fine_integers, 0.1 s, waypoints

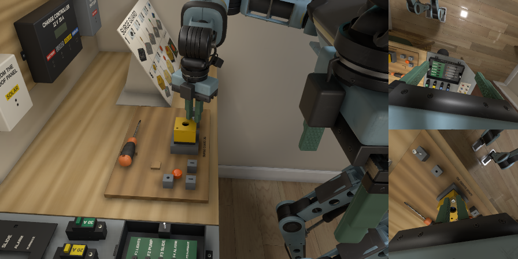R 465 -97 106, 0 0 -100, -86 50 0, 16. L 327 351 351, 0 0 -100, 0 100 0, 110. Base. Camera 468 561 578, -1 -79 -62, -100 -1 2
46499,-9713,10637,15628,-27242,81,1567,32716,35051,35122,-6,31416,2,11000,0,0,0

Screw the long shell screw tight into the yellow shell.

46521,-9706,10736,16375,-26800,91,1567,32721,35054,35123,-4,31419,2,11000,-55,-20,1
